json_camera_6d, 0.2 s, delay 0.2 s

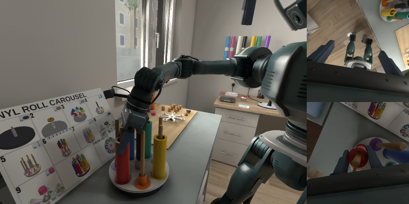R -99 127 479, -41 90 17, -25 -29 92, 42. L 213 -155 278, -4 96 29, -32 -28 90, 110. Base. Camera 426, 4 -96 -29
{"right": {"position": [-0.099, 0.127, 0.479], "rotation": [-0.877, -0.334, -0.344, -0.253, -0.286, 0.924], "gripper": 0.042}, "left": {"position": [0.213, -0.155, 0.278], "rotation": [-0.947, 0.057, -0.315, -0.318, -0.284, 0.905], "gripper": 0.110}, "base": [0.000, 0.000, 0.000]}

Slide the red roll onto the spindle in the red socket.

{"right": {"position": [-0.099, 0.128, 0.479], "rotation": [-0.878, -0.334, -0.344, -0.253, -0.286, 0.924], "gripper": 0.052}, "left": {"position": [0.213, -0.155, 0.278], "rotation": [-0.947, 0.057, -0.315, -0.318, -0.284, 0.905], "gripper": 0.110}, "base": [0.000, 0.000, 0.000]}
